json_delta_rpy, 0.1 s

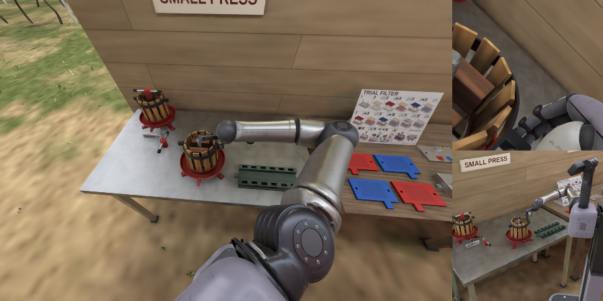R 452 -312 195, 6 12 -99, 68 -73 -5, 9, tips 14 27 104, 20 49 105, 6 49 105, -9 36 47. Base. Head -40 52. Camera 108 -51 712, 47 -39 -79, -64 -77 0

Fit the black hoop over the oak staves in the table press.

{"arm": {"grip": 0.00, "thumb": {"thumb_x": -1.5, "thumb_y": -0.1, "thumb_z": 1.0}}}
